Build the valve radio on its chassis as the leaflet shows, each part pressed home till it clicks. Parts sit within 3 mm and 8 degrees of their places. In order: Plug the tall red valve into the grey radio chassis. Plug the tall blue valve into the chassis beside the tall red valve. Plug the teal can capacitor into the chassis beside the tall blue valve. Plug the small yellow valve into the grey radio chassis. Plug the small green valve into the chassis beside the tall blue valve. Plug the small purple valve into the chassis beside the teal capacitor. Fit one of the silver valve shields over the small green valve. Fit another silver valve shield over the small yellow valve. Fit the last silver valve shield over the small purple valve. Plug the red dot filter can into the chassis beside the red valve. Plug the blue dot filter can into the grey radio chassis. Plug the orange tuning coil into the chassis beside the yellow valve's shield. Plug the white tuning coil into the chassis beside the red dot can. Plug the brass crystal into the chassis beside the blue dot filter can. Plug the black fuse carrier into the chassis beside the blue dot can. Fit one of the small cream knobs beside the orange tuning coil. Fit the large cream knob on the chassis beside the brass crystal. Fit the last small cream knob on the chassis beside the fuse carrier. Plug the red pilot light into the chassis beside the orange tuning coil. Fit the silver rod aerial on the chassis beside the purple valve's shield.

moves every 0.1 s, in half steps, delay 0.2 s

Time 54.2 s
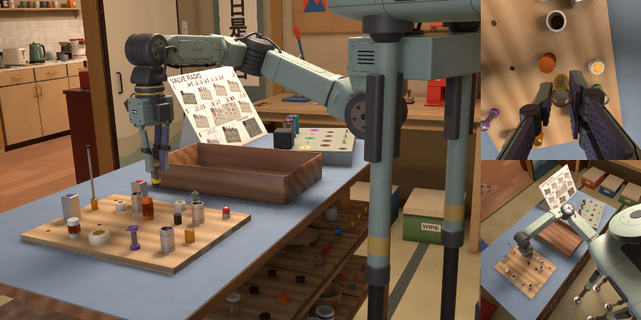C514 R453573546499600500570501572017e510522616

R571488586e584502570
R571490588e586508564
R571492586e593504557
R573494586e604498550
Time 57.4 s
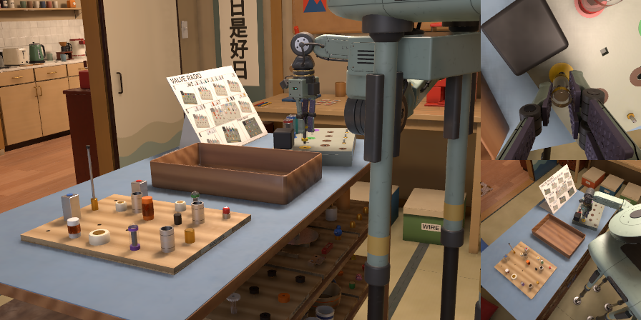C514 R546581659500600500570500572017e631532631

R500524500
R500516500
hold
hold
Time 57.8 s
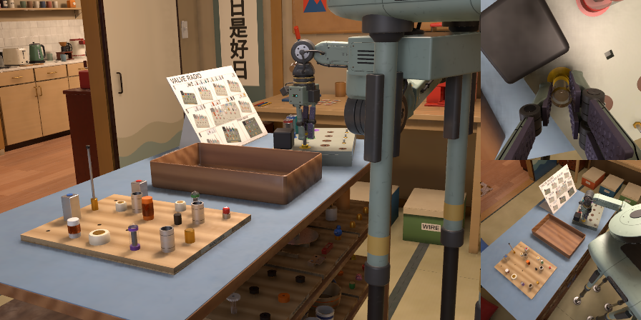C514 R546585659500600500570500571017e632534631

R500504500
R500500498
R500498498
hold
hold
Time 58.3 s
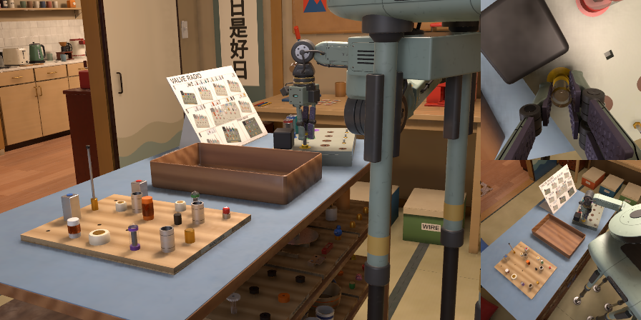C514 R546585659500600500570500571017e632534631

R500498498498500500515
hold
R500498498500500500500
hold
hold
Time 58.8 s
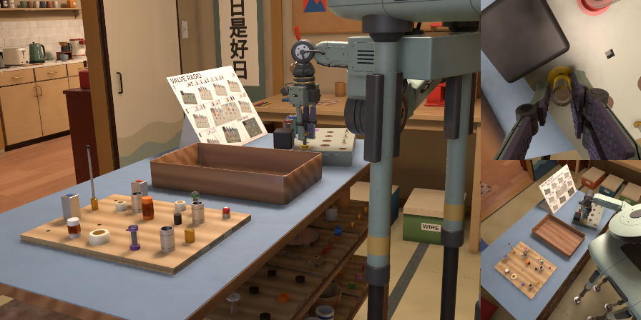C514 R546585659500600500570500571026e632534631

hold
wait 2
R500474500
R500452500
R493454489
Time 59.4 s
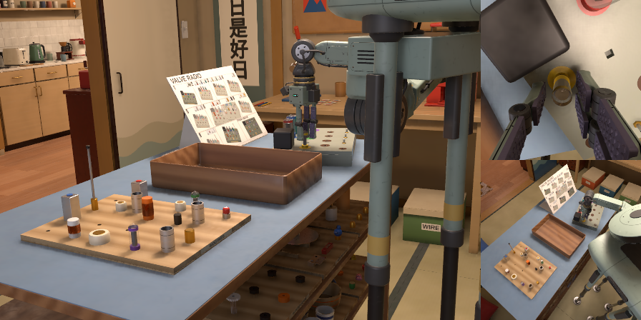C514 R547585659500600500570500571032e632534631

R481468473500500500503
R463480447
R448482422
R439488409
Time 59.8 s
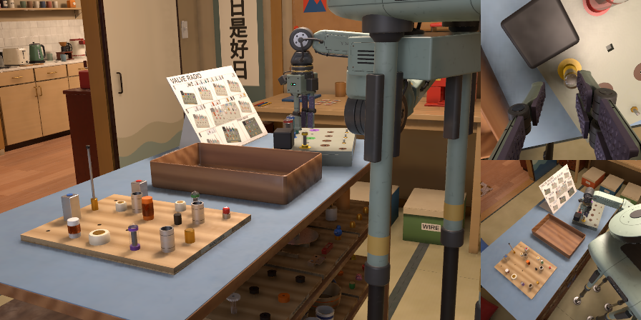C514 R544576655500600500570500571035e631529631

R437494409
R434496404
R436498407e433492533
R436498407e424506542
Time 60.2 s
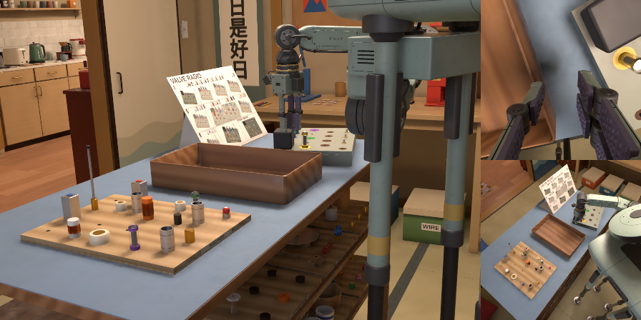C514 R531574636500600501570499571035e622522634

R434500406e412500539
R437500409e402502535
R438502407e395504532
R436502407e381510529
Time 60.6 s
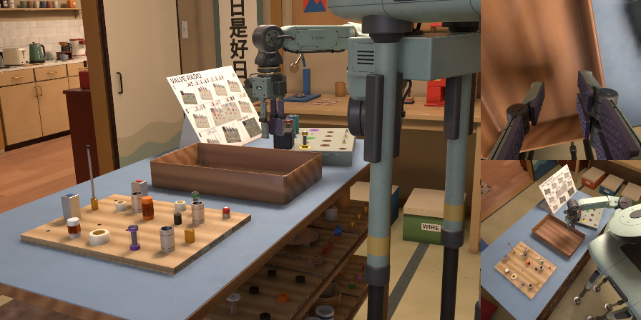C514 R517573616500600501570499571035e606520641

R434504406e379496514
R434504406e374500505
R436504407e373504497
R436504407e377502488
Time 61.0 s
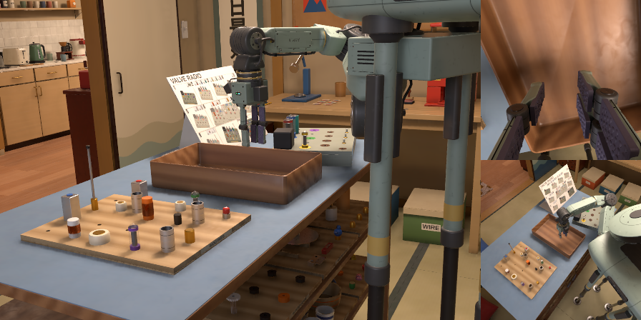C514 R504574596501600501570499571035e581520647

R436506407e374512479
R436506407e377508468
R436510407e385502456
R436510407e383520452
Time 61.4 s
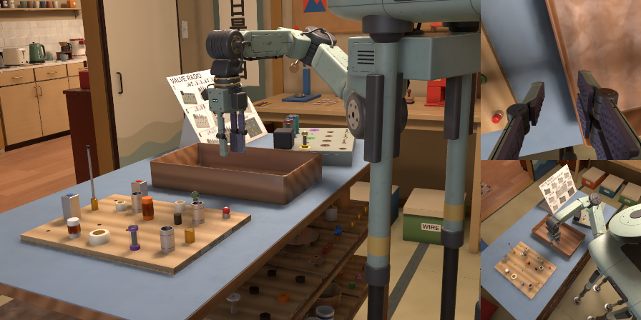C514 R490575576501600501570499571035e553521644

R436514407e390524447
R439524413e407514443
R447528426e428506446
R468532453
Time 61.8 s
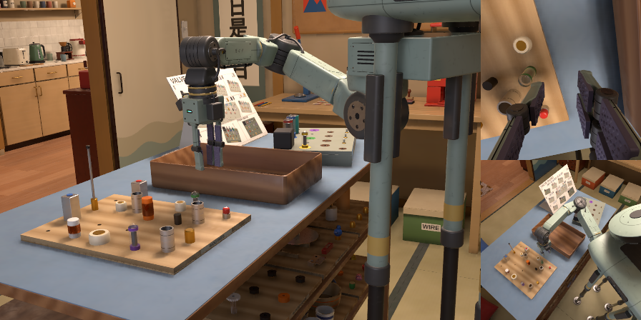C514 R477578556501600500570499571035e528524633

R486530482
R496520497
hold
hold
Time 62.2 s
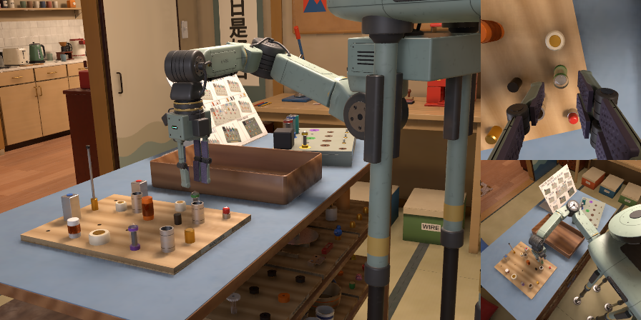C514 R471584548501600501570499571035e517525625

hold
R500528502
R500552502500500500492
R500552500
R500534500
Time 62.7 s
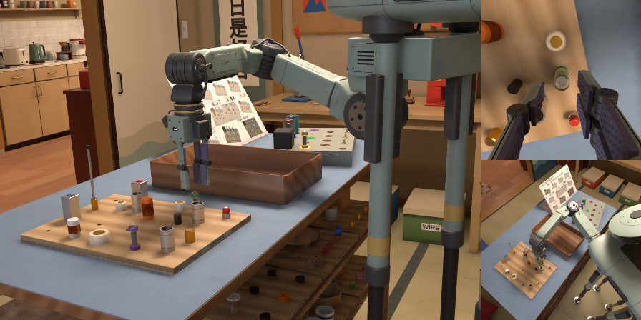C514 R471586548500600500570500571035e517527625

R500516500
hold
hold
R500498500500500500473
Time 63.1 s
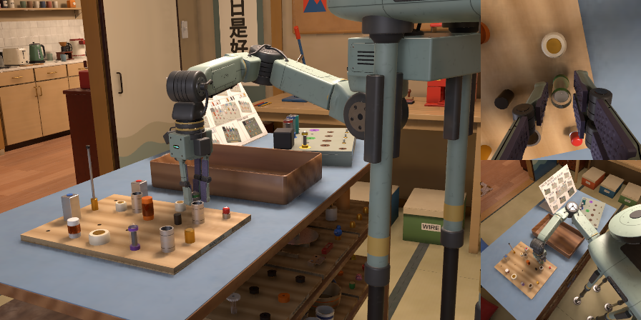C514 R471594548500600500570500571027e516530626

hold
hold
hold
hold
hold
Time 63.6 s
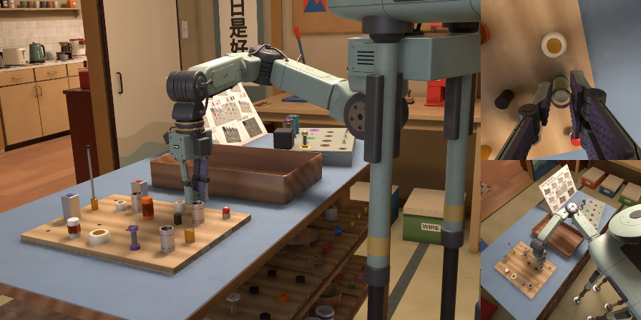C514 R471594548500600500570500571018e516530626

hold
hold
R500474500
R502448502
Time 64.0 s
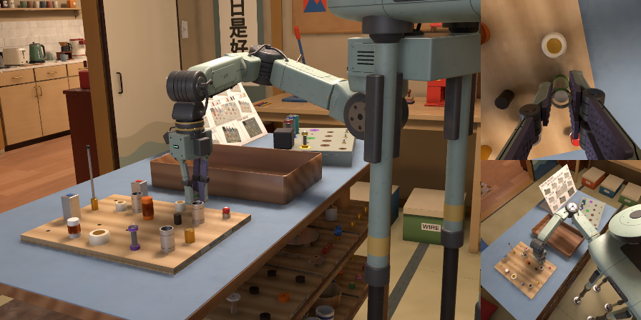C514 R471594548500600500570500571017e516530626

R512438518
R523442537
R536450561500502500500e560490546
R546460581500504500500
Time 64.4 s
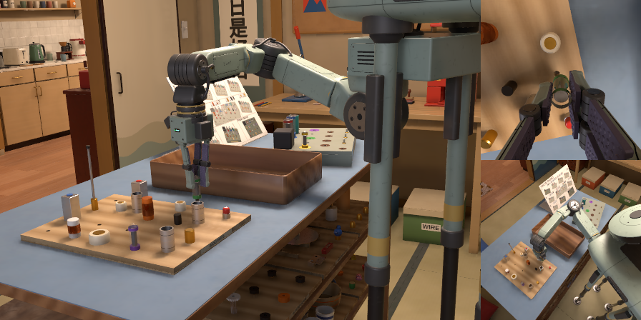C514 R472584550500600500570500571017e518526626

R551468589500506498500
R554474594500506498500
R554480592500504498500
R554482592500504498500e597518543
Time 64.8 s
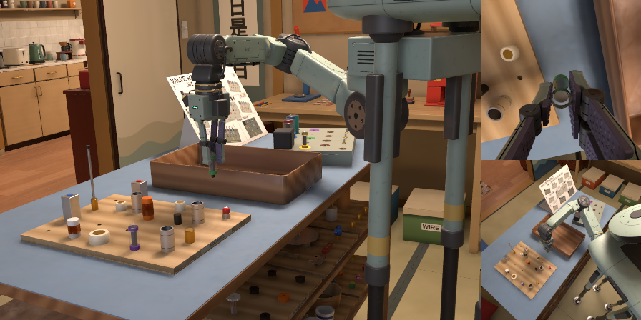C514 R482575567499600500572501569017e535524637

R554484592500506498500e596524537
R556486594500506498500e601522530
R556488594502506498500e610504519
R554488594e614492507
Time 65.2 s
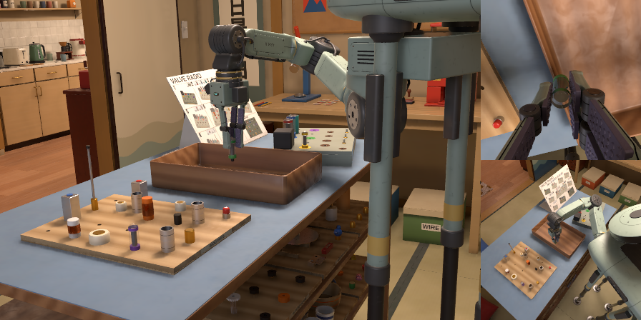C514 R494572587499600499575501566017e556528647

R554488594500504498500e611496501
R554490594500506498500e610488490
R556490596500506500500e607494484
R554492594502506500500e598492479
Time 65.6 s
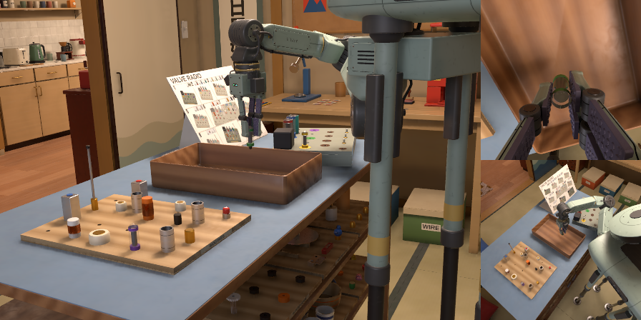C514 R506569607500600499577501564017e580528650

R554492594502506498500e588488473
R554492594502504498500e576500476
R554494594500504500500e570498473
R556494596500506500500e567490469
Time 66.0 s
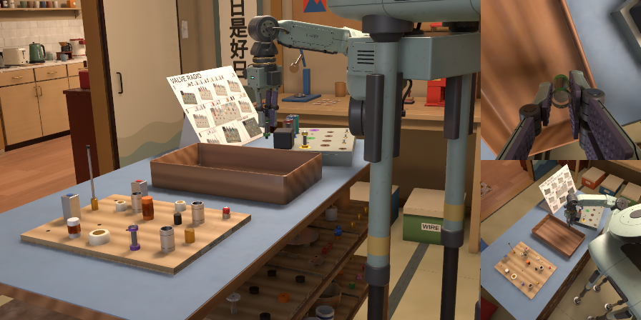C514 R517567627500600500580500560017e602527645

R556494596502506498500e554494473
R554496594502506498500
R554500594e537498479
R556502594502506500500e534484474
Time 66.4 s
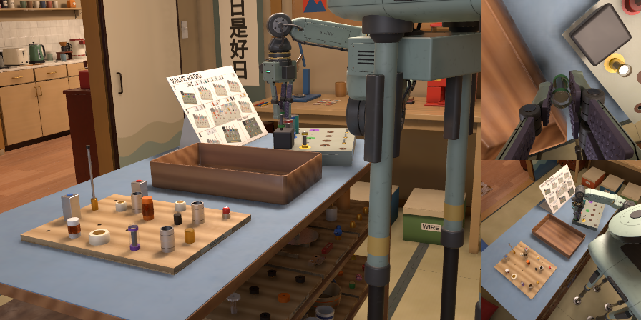C514 R529566647500600500582500558017e615527640

R556502596502506500500e527492481
R554504594502506500500
R552512594
R553518590502504498500
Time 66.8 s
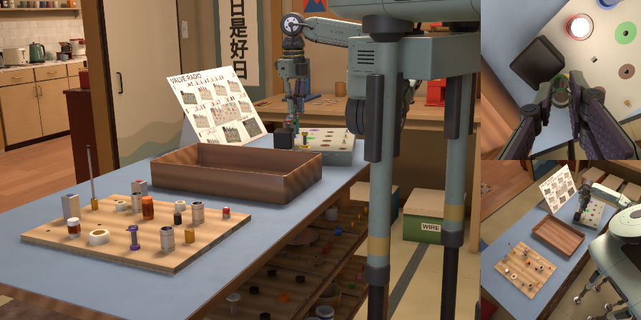C514 R541566668499600499584501554017e622526635

R549530585502506498500
R542542576
R524548546
R508544519
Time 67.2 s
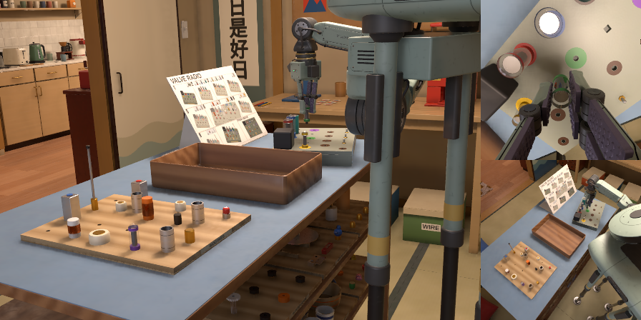C514 R552571687500600500586500551017e624530636

R499526504
R498510500500500500500
hold
hold
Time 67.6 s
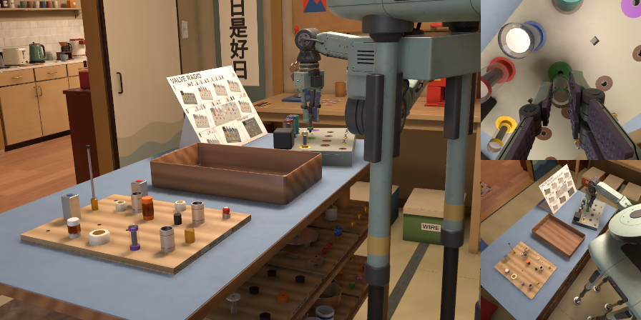C514 R554578691500600500586499551017e625534637

R498512500
R498524502
R498528502
R498522500
